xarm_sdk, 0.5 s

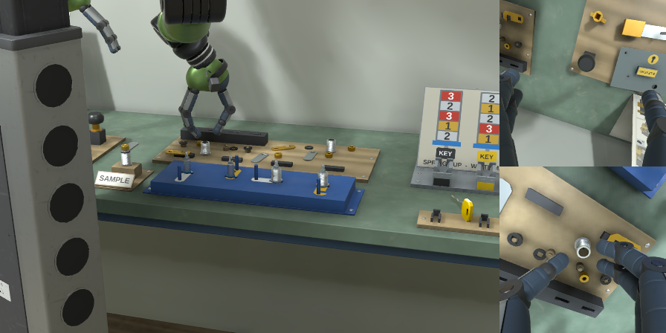R 359 41 58, -5 3 -100, -86 51 6, 29, tips 0 -24 145, 12 23 147, -12 22 147. L 244 298 215, 8 -12 -99, -57 81 -15, 126, tips 0 75 145, 12 -74 147, -12 -74 147. Base. Camera -737 -1037 552, 70 62 -35, 65 -76 -1
right.set_servo_cartesian([358.8, 41.2, 58.3, 176.6, -0.3, -120.4])
right.set_gripper_position(196)
right.move_thumb(0.0, -23.8, 145.2)
right.move_index(11.5, 22.5, 146.5)
right.move_middle(-11.5, 22.3, 146.6)
left.set_servo_cartesian([243.9, 297.7, 215.1, -171.6, -0.1, -145.1])
left.set_gripper_position(850)
left.move_thumb(0.0, 75.2, 145.4)
left.move_index(11.5, -74.1, 146.5)
left.move_middle(-11.5, -74.1, 146.5)
base.move(0.0, 0.0, 0.0)

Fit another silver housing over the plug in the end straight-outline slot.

right.set_servo_cartesian([359.7, 44.8, 53.2, 176.3, -0.1, -120.6])
right.set_gripper_position(195)
right.move_thumb(0.0, -23.9, 145.2)
right.move_index(11.5, 22.2, 146.4)
right.move_middle(-11.5, 22.4, 146.5)
left.set_servo_cartesian([243.7, 297.2, 215.3, -171.6, -0.1, -145.1])
base.move(0.2, 0.0, 0.0)
